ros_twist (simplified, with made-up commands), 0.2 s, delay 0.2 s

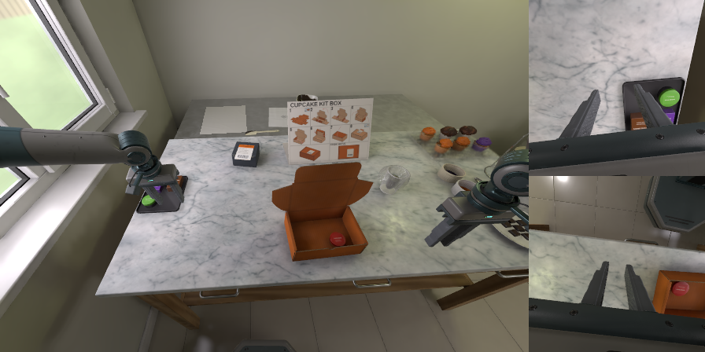R 406 -475 1063, -1 0 -100, -5 100 0, 30. L 580 338 1015, 15 2 -99, -13 99 0, 63. Base. Camera 136 0 1577, 71 1 -70, 1 -100 0

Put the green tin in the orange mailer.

right_twist: {linear: {x: 0.000, y: 0.000, z: 0.000}, angular: {x: 0.00, y: 0.00, z: 0.00}}
right_gripper: {position: 0.030}
left_twist: {linear: {x: 0.102, y: 0.216, z: -0.011}, angular: {x: 0.01, y: -0.09, z: 0.00}}
left_gripper: {position: 0.063}
cmd_vel: {linear: {x: 0.000, y: 0.000}, angular: {z: 0.00}}
